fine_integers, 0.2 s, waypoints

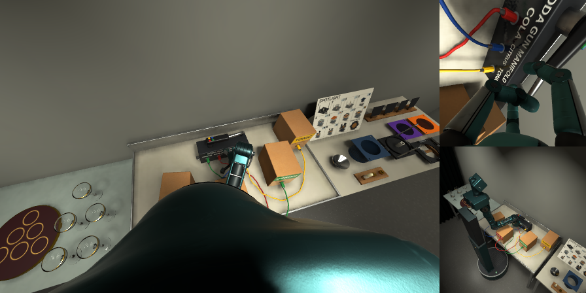R 463 -163 996, 70 -2 -71, 71 -2 70, 40, tips 0 30 106, 24 14 153, -24 14 153. Base. Camera 96 -14 1709, 50 -10 -86, -20 -98 0
46317,-16316,99570,17838,17373,7035,4017,0,2956,10626,2405,1388,15267,-2410,1391,15250,0,0,0

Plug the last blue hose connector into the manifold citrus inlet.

44366,-15003,103390,17214,16147,7881,3997,0,2974,10589,2441,1394,15277,-2446,1439,15216,-18,0,-2
